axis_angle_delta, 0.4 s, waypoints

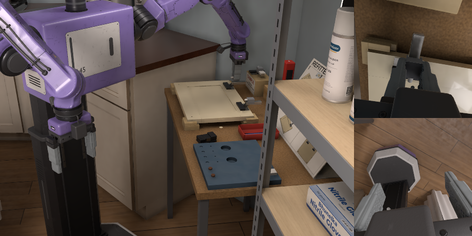R 341 -250 981, 0 0 -100, -1 -100 0, 94. L 131 779 875, 0 0 -100, 77 -64 0, 23. Base. Camera 1145 -757 1548, -60 67 -44, 74 67 1

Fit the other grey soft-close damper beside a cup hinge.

right position: 0.0 0.0 0.0
left position: -0.1 0.1 -0.9; rotation: 0.09 -0.03 -1.00 0.3; gripper: 0.0
base: 0.0 0.0 0.0
